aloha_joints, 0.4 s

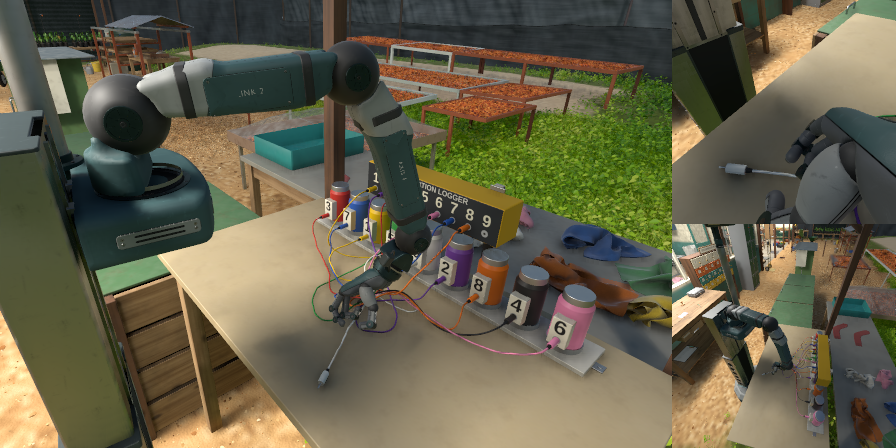R joints 14 76 86 56 -113, 381 -121 946, -44 -46 -77, -41 87 -29, 21, tips 17 22 106, 17 72 107, 6 43 74. Torso joints 925. Base. Camera 5 -672 1540, 46 76 -46, 85 -52 0
[0.253, 1.322, 1.500, 0.979, -1.965, 0.22, 0.017, 0.022, 0.106, 0.017, 0.072, 0.107, 0.006, 0.043, 0.074, 0.925, 0.000, 0.000, 0.000]

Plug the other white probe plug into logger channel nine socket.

[0.280, 1.405, 1.492, 1.017, -2.388, 0.22, 0.016, 0.022, 0.107, 0.017, 0.072, 0.107, 0.006, 0.043, 0.075, 0.925, 0.000, 0.000, 0.000]
